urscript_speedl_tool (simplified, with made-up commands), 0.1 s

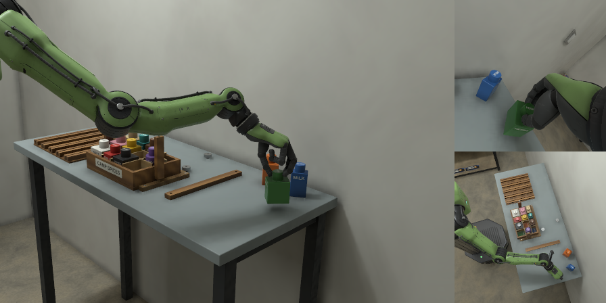R 149 447 1194, 17 98 -5, 96 -18 -21, 24, tips 15 26 124, 23 64 125, 6 65 125, -10 41 57. Base. Camera 557, 1 32 95, 100 -4 0

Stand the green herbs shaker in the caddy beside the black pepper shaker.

speedl(in_tool([0.075, -0.080, -0.161, -0.02, -0.06, -0.09]), a=5)
rq_move(231)
set_thumb([0.002, 0.013, -0.002])
set_index([0.000, 0.000, 0.000])
set_middle([0.001, -0.013, -0.005])
set_ring([0.000, 0.018, -0.006])
set_base([0.000, 0.000, 0.00])
